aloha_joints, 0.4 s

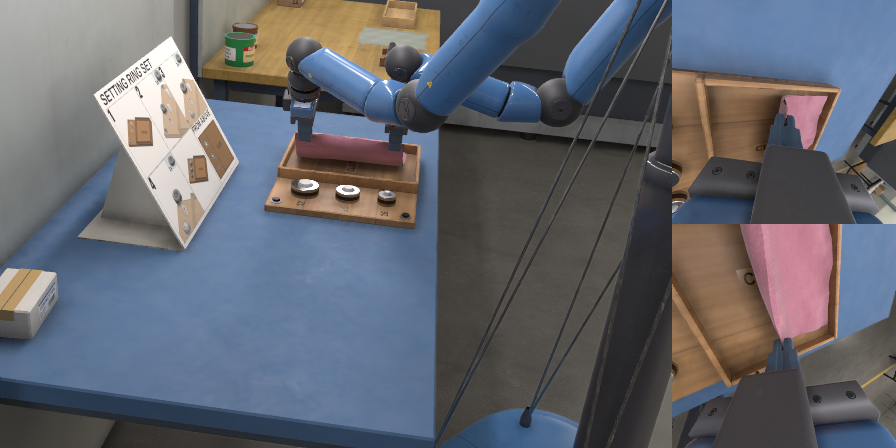R joints -38 21 83 -25 -103 -7, 515 14 90, 25 -32 -91, 59 -70 40, 2. L joints 0 29 70 20 -83 40, 669 143 88, 27 -33 -90, 58 -69 43, 3. Torso joints 732. Base. Camera -608 1342 722, 62 -65 -44, -69 -72 8
[0.002, 0.508, 1.220, 0.342, -1.442, 0.700, 0.03, -0.670, 0.370, 1.452, -0.428, -1.797, -0.125, 0.03, 0.732, 0.000, 0.000, 0.000]

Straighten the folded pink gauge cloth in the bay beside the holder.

[0.055, 0.439, 1.233, 0.354, -1.414, 0.633, 0.04, -0.752, 0.356, 1.366, -0.438, -1.731, -0.018, 0.03, 0.732, 0.000, 0.000, 0.000]
